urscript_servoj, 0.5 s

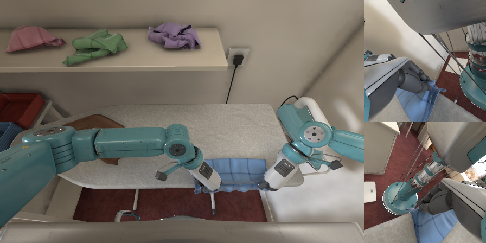R joints 41 69 -71 112 101 -70 -98, 250 -275 902, 0 0 -100, -64 77 0, 0, tips 13 41 125, 21 48 125, 5 49 127. L joints 54 15 -89 102 72 -58 -38, 245 -72 902, 1 0 -100, 48 88 0, 0, tips 13 -40 125, 22 -46 124, 4 -49 125. Torso joints 411. Base. Head 0 54. Camera 110 0 1457, 58 0 -81, 0 -100 0
servoj([0.7205, 1.1965, -1.2476, 1.9505, 1.7557, -1.2147, -1.7177]) # right
rq_move(255) # right
set_thumb([0.013, 0.041, 0.125]) # right
set_index([0.021, 0.048, 0.125]) # right
set_middle([0.005, 0.049, 0.127]) # right
servoj([0.9447, 0.2565, -1.5615, 1.7767, 1.2603, -1.0067, -0.6581]) # left
rq_move(255) # left
set_thumb([0.013, -0.040, 0.125]) # left
set_index([0.022, -0.046, 0.124]) # left
set_middle([0.004, -0.049, 0.125]) # left
set_torso([0.411])
set_base([0.000, 0.000, 0.0000])
set_head([-0.0010, 0.9497])

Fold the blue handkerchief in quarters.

servoj([0.7081, 1.2027, -1.2517, 1.9607, 1.7475, -1.2008, -1.7177]) # right
set_thumb([0.019, 0.074, 0.108]) # right
set_index([0.019, 0.029, 0.115]) # right
set_middle([0.005, 0.036, 0.119]) # right
servoj([0.9365, 0.2585, -1.5679, 1.7887, 1.2439, -1.0033, -0.6440]) # left
set_thumb([0.019, -0.074, 0.108]) # left
set_index([0.018, -0.027, 0.114]) # left
set_middle([0.005, -0.039, 0.120]) # left
